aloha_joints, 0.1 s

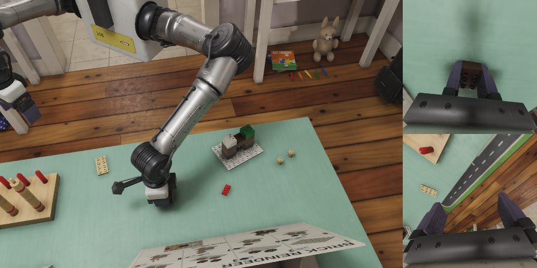R joints 104 -2 -83 66 -80 102 -111, 542 94 195, 0 0 -100, 0 -100 0, 94. L joints -45 121 21 92 113 -63 -41, 498 506 18, 0 0 -100, -82 -58 0, 30. Torso joints 84. Base. Camera 775 846 805, -51 -36 -78, -52 85 -5
[-0.781, 2.113, 0.371, 1.602, 1.980, -1.108, -0.718, 0.32, 1.817, -0.031, -1.447, 1.144, -1.391, 1.775, -1.933, 1.00, 0.084, 0.000, 0.000, 0.000]

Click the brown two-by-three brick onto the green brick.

[-0.709, 2.096, 0.358, 1.616, 1.981, -1.165, -0.715, 0.00, 1.817, -0.032, -1.447, 1.144, -1.391, 1.775, -1.932, 1.00, 0.084, 0.000, 0.000, 0.000]
